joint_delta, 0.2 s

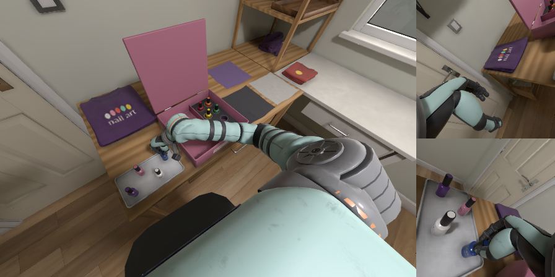R joints 38 35 -47 116 60 -83 43, 416 -40 68, 0 0 -100, 67 74 0, 10, tips 14 28 104, 18 51 105, 3 51 106. L joints 14 92 -3 121 99 -68 42, 438 362 243, 0 0 -100, -97 26 0, 46, tips 13 -9 105, 17 -69 106, 4 -68 106. Torso joints 258. Base. Head -32 52. Camera 111 -38 591, 43 -32 -84, -52 -85 6

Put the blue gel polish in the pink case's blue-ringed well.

R506503502506509490508490t500516494i500493497m500493497 L500500501500500500500499t499500500i500500500m500500500
